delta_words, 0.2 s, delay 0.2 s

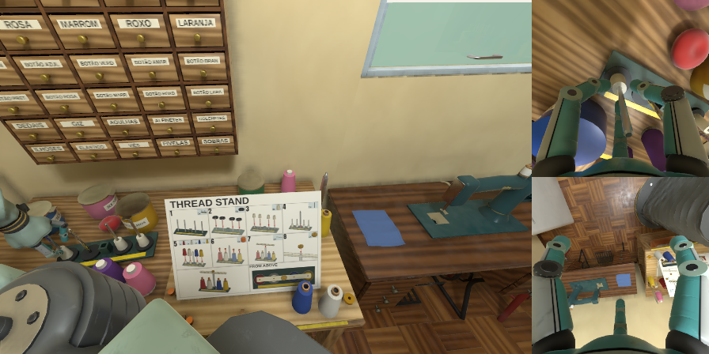R 457 130 -18, 0 100 0, -82 0 57, 142, tips 0 -82 147, 71 41 147, -71 41 147. L -658 615 389, -3 98 19, 34 -16 93, 32, tips 0 24 146, 21 -12 146, -20 -12 147. Base. Camera 1535, 0 65 76, 100 0 0

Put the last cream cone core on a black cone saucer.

R right 0 tipaway 0m500500500 L up 110 near 1 tipaway 0 open 6t500502500i502499500m496498500 B500500500
